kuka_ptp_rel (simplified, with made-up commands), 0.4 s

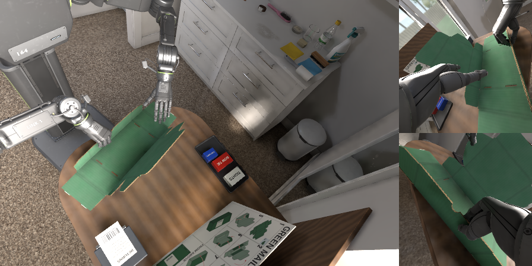R joints 72 37 -100 122 29 -70 80, 439 -42 50, 0 1 -100, 95 31 1, 0, tips 14 31 102, 17 41 105, 3 39 103, -11 38 102, -23 40 92. L joints 63 61 -71 111 78 -47 -3, 510 174 133, 8 -8 -99, -64 76 -11, 59, tips 66 -41 90, 21 -112 90, 4 -113 99, -12 -106 95, -26 -91 84. Torso joints 733. Base. Camera 836 -235 888, -15 50 -86, 76 61 22

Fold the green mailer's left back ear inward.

L: GRIP(22.3)
L: SET_thumb({thumb_x -11.0, thumb_y -12.5, thumb_z -6.0})
L: SET_index({index_x 0.9, index_y 3.3, index_z 3.6})
L: SET_middle({middle_x -0.2, middle_y 2.9, middle_z 1.4})
L: SET_ring({ring_x -0.1, ring_y 0.8, ring_z 0.4})
L: SET_little({little_x -2.9, little_y -3.7, little_z -3.7})
